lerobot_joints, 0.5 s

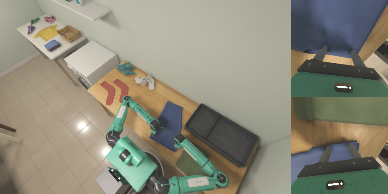R joints 84 46 -93 127 -98 87 -27, 440 -164 27, 0 0 -100, -95 -31 0, 60. L joints 80 32 -89 128 80 -91 23, 402 76 29, -1 0 -100, -95 -31 1, 80. Torso joints 534. Base. Camera 76 -230 1415, 35 40 -84, 66 -75 -8
{"right_j1.pos": 84.0, "right_j2.pos": 46.1, "right_j3.pos": -93.2, "right_j4.pos": 127.0, "right_j5.pos": -98.1, "right_j6.pos": 86.7, "right_j7.pos": -26.9, "right_grip.pos": 55, "left_j1.pos": 79.6, "left_j2.pos": 32.3, "left_j3.pos": -89.1, "left_j4.pos": 127.8, "left_j5.pos": 80.3, "left_j6.pos": -91.5, "left_j7.pos": 23.1, "left_grip.pos": 73, "t1.pos": 534.2, "forward.pos": 0.0, "left.pos": 0.0, "turn_left.pos": 0.0}

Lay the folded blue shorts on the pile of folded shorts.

{"right_j1.pos": 88.8, "right_j2.pos": 38.0, "right_j3.pos": -92.7, "right_j4.pos": 118.7, "right_j5.pos": -93.7, "right_j6.pos": 91.6, "right_j7.pos": -24.6, "right_grip.pos": 55, "left_j1.pos": 83.5, "left_j2.pos": 35.3, "left_j3.pos": -86.5, "left_j4.pos": 119.0, "left_j5.pos": 85.5, "left_j6.pos": -91.8, "left_j7.pos": 8.6, "left_grip.pos": 59, "t1.pos": 534.7, "forward.pos": 0.1, "left.pos": -0.1, "turn_left.pos": 0.0}
